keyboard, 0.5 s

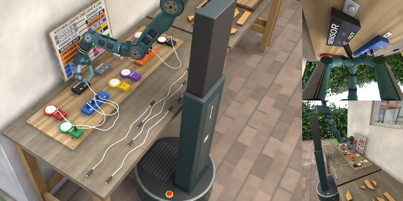R -354 1257 1373, 3 73 -68, 80 -43 -43, 0, tips 0 -5 136, 7 4 138, -7 4 138. Base. Camera 1346, 1 71 70, 100 -1 0

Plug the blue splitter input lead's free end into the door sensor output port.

> f11 w9 i1 z4
